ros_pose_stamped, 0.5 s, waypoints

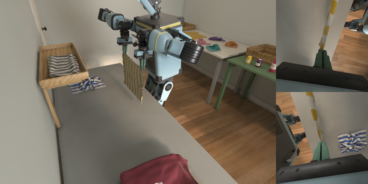R 257 -36 1136, 5 0 -100, 100 1 5, 2. L 255 269 1140, 4 0 -100, -100 -1 -4, 3. Base. Camera 715 1145 1611, -36 -75 -56, -90 44 0
right_pose: {position: {x: 0.2567, y: -0.0356, z: 1.1356}, orientation: {x: 0.703, y: 0.711, z: 0.019, w: 0.017}}
right_gripper: {position: 0.0022}
left_pose: {position: {x: 0.2550, y: 0.2692, z: 1.1396}, orientation: {x: -0.709, y: 0.705, z: -0.016, w: 0.015}}
left_gripper: {position: 0.0030}
base: {forward: 0.0000, left: 0.0000, turn_left: 0.000}

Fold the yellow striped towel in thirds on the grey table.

right_pose: {position: {x: 0.2571, y: -0.0358, z: 1.1345}, orientation: {x: 0.703, y: 0.711, z: 0.018, w: 0.018}}
right_gripper: {position: 0.0000}
left_pose: {position: {x: 0.2558, y: 0.2698, z: 1.1392}, orientation: {x: -0.709, y: 0.705, z: -0.015, w: 0.016}}
left_gripper: {position: 0.0000}
base: {forward: 0.0001, left: 0.0000, turn_left: 0.000}
